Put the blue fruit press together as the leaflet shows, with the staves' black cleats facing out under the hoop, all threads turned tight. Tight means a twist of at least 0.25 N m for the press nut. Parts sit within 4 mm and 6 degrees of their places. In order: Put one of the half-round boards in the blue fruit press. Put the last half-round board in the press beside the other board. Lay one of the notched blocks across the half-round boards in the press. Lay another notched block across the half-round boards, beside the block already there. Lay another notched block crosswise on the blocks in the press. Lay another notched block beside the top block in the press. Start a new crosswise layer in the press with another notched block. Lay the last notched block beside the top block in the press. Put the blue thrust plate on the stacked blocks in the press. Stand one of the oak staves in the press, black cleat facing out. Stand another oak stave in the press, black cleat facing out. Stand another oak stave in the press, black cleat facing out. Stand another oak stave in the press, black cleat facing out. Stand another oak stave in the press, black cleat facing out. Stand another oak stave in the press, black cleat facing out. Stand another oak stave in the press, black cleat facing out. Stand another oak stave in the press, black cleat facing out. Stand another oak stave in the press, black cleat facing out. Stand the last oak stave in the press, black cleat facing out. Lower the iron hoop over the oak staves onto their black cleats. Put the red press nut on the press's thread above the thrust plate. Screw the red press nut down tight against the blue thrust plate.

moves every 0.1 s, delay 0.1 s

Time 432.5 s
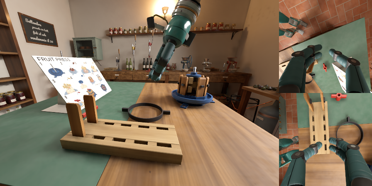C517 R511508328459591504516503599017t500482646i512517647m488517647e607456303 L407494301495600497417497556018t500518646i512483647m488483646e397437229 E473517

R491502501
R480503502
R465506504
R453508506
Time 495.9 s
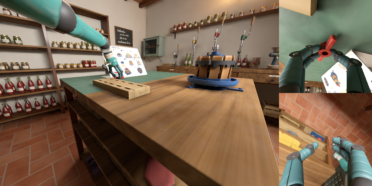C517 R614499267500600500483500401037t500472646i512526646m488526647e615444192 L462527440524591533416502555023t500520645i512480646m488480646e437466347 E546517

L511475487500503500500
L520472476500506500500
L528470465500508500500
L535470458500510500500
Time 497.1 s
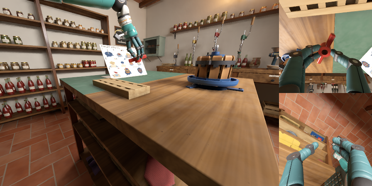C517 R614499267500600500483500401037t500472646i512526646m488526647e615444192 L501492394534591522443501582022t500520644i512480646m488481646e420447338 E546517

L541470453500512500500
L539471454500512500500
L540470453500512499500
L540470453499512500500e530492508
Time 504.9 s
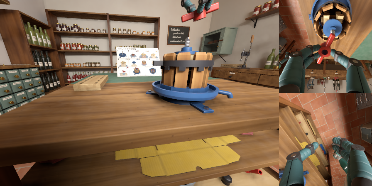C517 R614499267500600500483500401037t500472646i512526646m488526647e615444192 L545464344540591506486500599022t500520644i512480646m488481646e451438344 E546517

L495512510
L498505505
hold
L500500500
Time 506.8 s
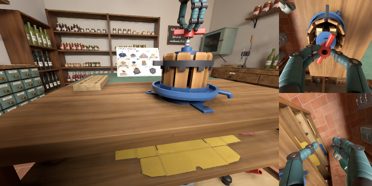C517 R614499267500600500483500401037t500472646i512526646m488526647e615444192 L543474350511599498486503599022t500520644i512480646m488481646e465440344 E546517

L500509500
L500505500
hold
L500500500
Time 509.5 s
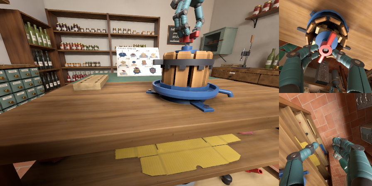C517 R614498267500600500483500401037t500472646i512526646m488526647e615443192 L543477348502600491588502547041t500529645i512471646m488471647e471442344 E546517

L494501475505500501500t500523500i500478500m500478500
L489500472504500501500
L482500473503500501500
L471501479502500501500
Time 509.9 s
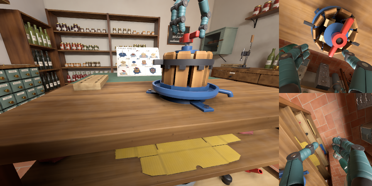C517 R614498267500600500483500401037t500472646i512526646m488526647e615443192 L539478337501600498588500547091t500554646i512446647m488447647e467441345 E546517

L463501489501500501500
L462501505
L468500520500499500500e466500499
L481501532499498500500e479500499
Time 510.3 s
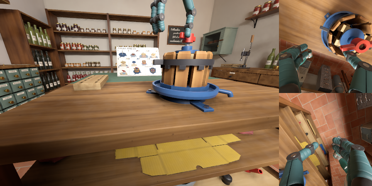C517 R614498267500600500483500401037t500472646i512526646m488526647e615443192 L523478337501600501588499547094t500557645i512445646m488446647e450441345 E546517

Re501503501 L496501538499497501500
L514501536500497501500
L529501527501497500500
L538501511501496500500
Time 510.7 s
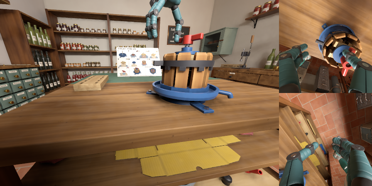C517 R614499267500600500483500401037t500472646i512526646m488526647e615445192 L525479350500600500586500551092t500555646i512445646m488446647e451442345 E546517

L540500494501496500500t500502500
L534500477500496500500
L524500466500495500500
L506500461501494499500t500502500
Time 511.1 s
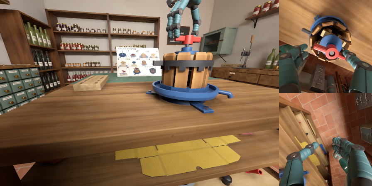C517 R614499267500600500483500401037t500472646i512526646m488526647e615444192 L540480345499600500583501556093t500556646i512445646m488446647e467443345 E546517

L490500460501494499500
L475500470500494500500e477494501
L466501482499494500500
L464501500499493500500t500498500
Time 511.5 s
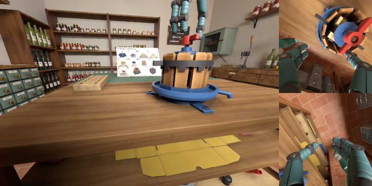C517 R614499267500600500483500401037t500472646i512526646m488526647e615444192 L532480330500600501576499564096t500559645i512445646m488446647e460440345 E546517

L468500516499493500500t500497500
L480500529499493501500
L495501536500492501500t500497500
L514501534500492500500
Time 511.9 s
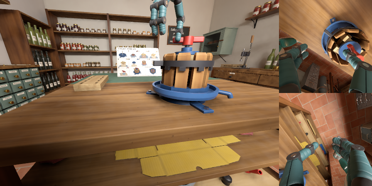C517 R614499267500600500483500401037t500472646i512526646m488526647e616445192 L524480341500600500569500573092t500555646i512445646m488446647e451442345 E546517

L528501527500492500500
L538501513501491500500t500502499
L543500497501491500500
L538500480501491500500t500503500e536495494
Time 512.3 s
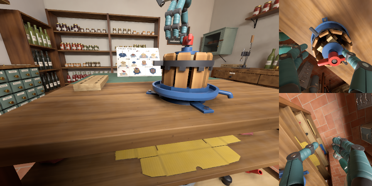C517 R614499267500600500483500401037t500472646i512526646m488526647e615444192 L536480347500600500560500580091t500554645i512445646m488446647e461443345 E546517

L528500467501492500500t500503500e527492493
L512500461500492500500
L496500460500491500500
L480500468500491499500
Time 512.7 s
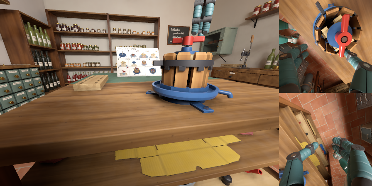C517 R614499267500600500483500401037t500472646i512526646m488526647e615444192 L545480333500600500549500587096t500558645i512445646m488446647e473440343 E546517

L469501480500491499500
L465501498500491500500t500498501
L469500514499491501500t500497501
L480500527499490501500
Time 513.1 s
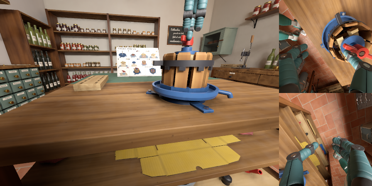C517 R614499267500600500483500401037t500472646i512526646m488526647e615444192 L531480329500600500535500594094t500556646i512445646m488446647e460440345 E546517

L493501535500490500500
L511501536500491500500
L526501532500491500500
L538501518500491500500
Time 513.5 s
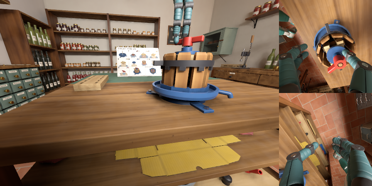C517 R614499267500600500483500401037t500472646i512526646m488526647e616444192 L533480342500600500523500597092t500554646i512445646m488446647e458441345 E546517

L544501503501491500500t500502499
L540500485501492500500e539495491
L532500471501492500500t500502499e530492490
L516500463501492500500e515495494
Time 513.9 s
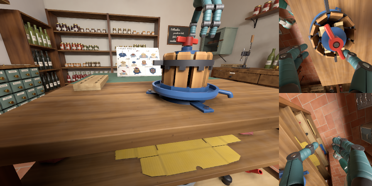C517 R614499267500600500483500401037t500472646i512526646m488526647e615444192 L550481341500600500509500600094t500557645i512445646m488446647e475440343 E546517

L499500461500492499500
L482501468500492499500t500498501
L471501480500492500500
L466500496499492500500t500497501
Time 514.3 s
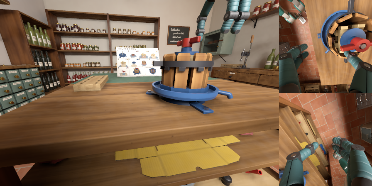C517 R614500267500600500483500401037t500472646i512526646m488526647e615445192 L545482325500600501496499600095t500558645i512445646m488446647e473439342 E546517

L466500512499493500500
L475500527500493501500t500499500
L489501537500493501500
L507501539499494501500
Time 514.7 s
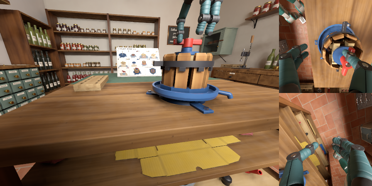C517 R614499267500600500483500401037t500472646i512526646m488526647e615445192 L535481333500600500486500599092t500554646i512445646m488446647e463440344 E546517

L522501535500494500500t500502500
L535501522501495500500
L540501508500495500500t500503500
L536500494500496500500
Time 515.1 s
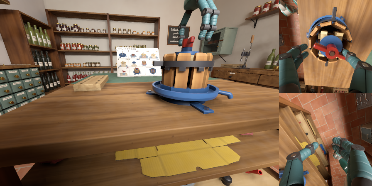C517 R614499267500600500483500401037t500472646i512526646m488526647e615445192 L546482345500600500478500597093t500555646i512445646m488446647e471441344 E546517

L527500485501496500500e524496491
L516500483501497499500e513495494
L508500486501497499500
L503500492500497500500
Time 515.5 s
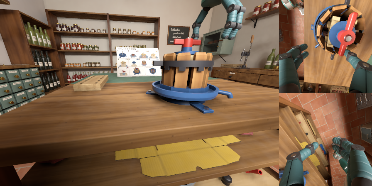C517 R614499267500600500483500401037t500472646i512526646m488526647e615444192 L556482340500600500472500596095t500558646i512445646m488446647e482440340 E546517

L502499496t500498500
L499500507500499500500
L493501517t500497499
L481502524t500499500
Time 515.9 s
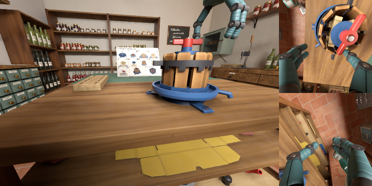C517 R614499267500600500483500401037t500472646i512526646m488526647e615444192 L556482340500600500469500595094t500557646i512445646m488446647e483440340 E546517

L471502525
L471501517
L478500507
L488500501
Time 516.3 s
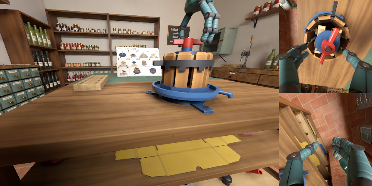C517 R614499267500600500483500401037t500472646i512526646m488526647e616444192 L545482349500600500469500595094t500556645i512445646m488446647e473441343 E546517

L495500500
hold
L500500500
hold
hold
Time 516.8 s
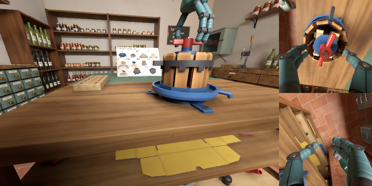C517 R614499267500600500483500401037t500472646i512526646m488526647e615444192 L543482349500600500469500595094t500556646i512445646m488446647e470441344 E546517

L500500500500507499500t500492500i500509500m500508500
L500500500499515499500t500488500i500512500m500511500
L500500500499518500500i500512500m500511500
L500501500500517500500t500493500i500512500m500511500
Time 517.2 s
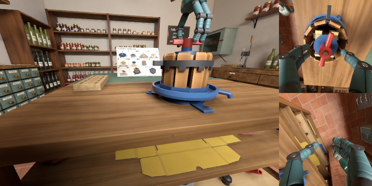C517 R614499267500600500483500401037t500472646i512526646m488526647e615444192 L543482349501600500483500599077t500548646i512453646m488453647e470441344 E546517

L500501500500514499500t500496500i500512500m500512500
L500500500500510499500t500496500i500512500m500512500
L500500500500506500500t500494500i500512500m500512500
Lt500489500i500512500m500512500
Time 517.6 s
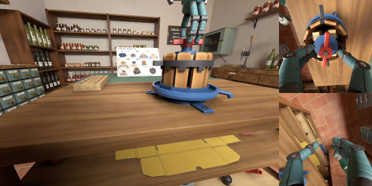C517 R614499267500600500483500401037t500472646i512526646m488526647e615444192 L543482349501600500502500600059t500542646i512467647m488466647e469442344 E546517

Lt500488500i500512500m500513500
L500500500500501500500t500488500i500512500m500513500
L500500500500511500500t500488500i500506500m500506500
L500500500500524500500t500488500i500505500m500506500
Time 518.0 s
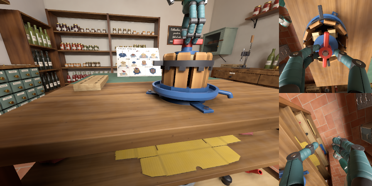C517 R614499267500600500483500401037t500472646i512526646m488526647e615444192 L543483349501600500510500599030t500527646i512480647m488481647e470442344 E546517

L500500501500536500500t500496499i500502499m500502499
L501500501500545500500t500493497i500510497m500509497e500502500
L500501500499548500500t500481491i500521491m500518492
L500500501499548499500t500471484i500530486m500527487
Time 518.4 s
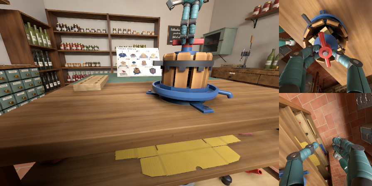C517 R614499267500600500483500401037t500472646i512526646m488526647e615444192 L543483349500600499559500580024t500522645i512479647m488483647e470443345 E546517

L501500501500544499500t500471485m500525488
L501499501500538500500t500471485i500531486m500526488
L501499501500531500500
L501499501500524499500
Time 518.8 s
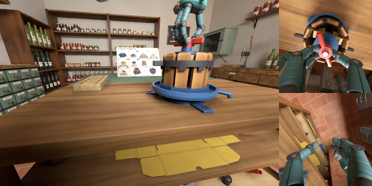C517 R614499267500600500483500401037t500472646i512526646m488526647e615444192 L543483349499600499595501532022t500521644i512480647m488485646e471445345 E546517

L501499502500514499500
L501499502500506499500
hold
hold
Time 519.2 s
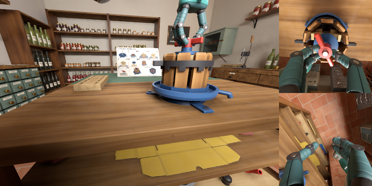C517 R614499267500600500483500401037t500472646i512526646m488526647e615444192 L543483348500600499599501515021t500521644i512480647m488485646e471446345 E546517

Lt500485494i500517494m500513495
L501498502t500499500i500501500m500501500
Lt500501500i500499500m500499500
Lt500502500i500498500m500497500
L501498502t500503499i500498499m500497499
L500496502t500509500i500493499m500488499e500493498
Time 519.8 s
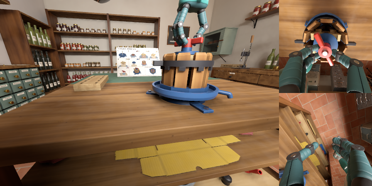C517 R614499267500600500483500401037t500472646i512526646m488526647e615444192 L543483348500600499599500514027t500523644i512477647m488482647e471445345 E546517

L500490501t500511501i500488499m500484499e500489497
L500483499t500508501i500491499m500483499e500484495
L500475488t500504501i500495500m500492500e501479493
L499469477i500499500m500499500e500475491
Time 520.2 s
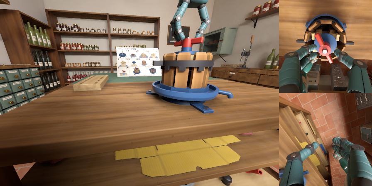C517 R614499267500600500483500401037t500472646i512526646m488526647e615444192 L543478349500600499599500514048t500533645i512467646m488468646e471441344 E546517

L498467462m500502501e498470488
L497469451i500501500e499471487
L497470448501500500500
L497472451m500501500e503476486
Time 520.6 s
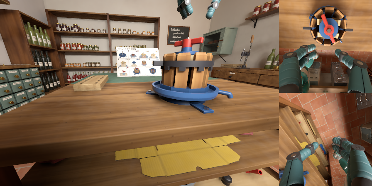C517 R614499267500600500483500401037t500472646i512526646m488526647e615445192 L542465333500600499599500514051t500534645i512466646m488466646e471429339 E546517

L497477457e502477486
L498482466
L499487477
L499492486
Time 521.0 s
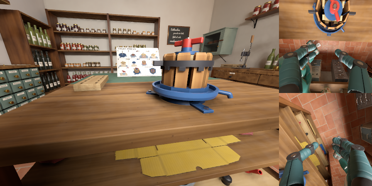C517 R614499267500600500483500401037t500472646i512526646m488526647e615444192 L541455314500600501599500514050t500534645i512467646m488467647e472420334 E546517

L499497493
hold
hold
hold
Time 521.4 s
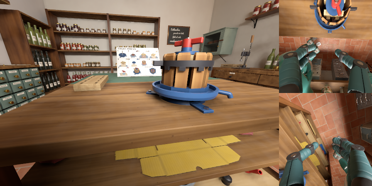C517 R614499267500600500483500401037t500472646i512526646m488526647e615444192 L541453310500600500599500514050t500534645i512467646m488467646e473419332 E546517

hold
hold
hold
hold
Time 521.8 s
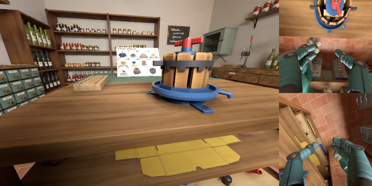C517 R614499267500600500483500401037t500472646i512526646m488526647e615445192 L541453310500600500599500514050t500534645i512467646m488467646e473419332 E546517

hold
hold
hold
hold
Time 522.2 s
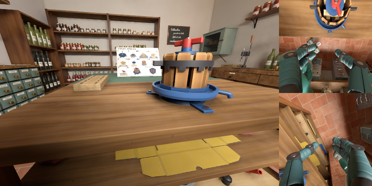C517 R614499267500600500483500401037t500472646i512526646m488526647e615444192 L541453311500600500599500514050t500534645i512467646m488467646e473419332 E546517

done
